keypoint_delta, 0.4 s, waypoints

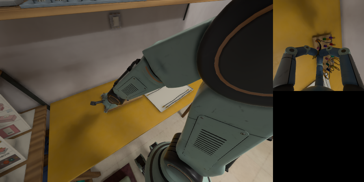R -186 488 323, -47 82 34, 18 -28 94, 4, tips 0 -12 130, 8 7 131, -5 7 130. Base. Head -34 49. Camera 713, 0 75 66, 100 0 0

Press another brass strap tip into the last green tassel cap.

R520457543449420562460422548t500512494i486490488m511489489 B500500500 E500500
